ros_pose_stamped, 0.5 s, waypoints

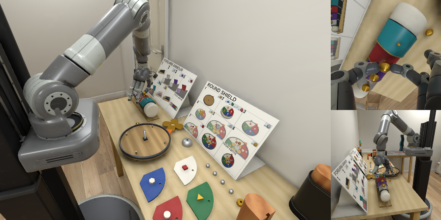R 415 482 125, -3 -3 -100, -77 -64 4, 21, tips 0 -25 157, 30 95 176, 0 19 160, -30 100 175. Base. Camera 240 -549 657, 25 81 -53, 96 -30 0
pose: {position: {x: 0.4155, y: 0.4820, z: 0.1250}, orientation: {x: 0.906, y: -0.423, z: -0.006, w: 0.018}}
gripper: {position: 0.0205}
thumb: {thumb_x: 0.0000, thumb_y: -0.0252, thumb_z: 0.1572}
index: {index_x: 0.0303, index_y: 0.0949, index_z: 0.1759}
middle: {middle_x: 0.0000, middle_y: 0.0186, middle_z: 0.1596}
ring: {ring_x: -0.0303, ring_y: 0.0997, ring_z: 0.1748}
base: {forward: 0.0000, left: 0.0000, turn_left: 0.000}

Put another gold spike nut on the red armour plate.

pose: {position: {x: 0.4145, y: 0.4815, z: 0.1207}, orientation: {x: 0.906, y: -0.422, z: -0.006, w: 0.017}}
gripper: {position: 0.0060}
thumb: {thumb_x: 0.0000, thumb_y: -0.0218, thumb_z: 0.1560}
index: {index_x: 0.0303, index_y: 0.0946, index_z: 0.1761}
middle: {middle_x: 0.0000, middle_y: 0.0139, middle_z: 0.1577}
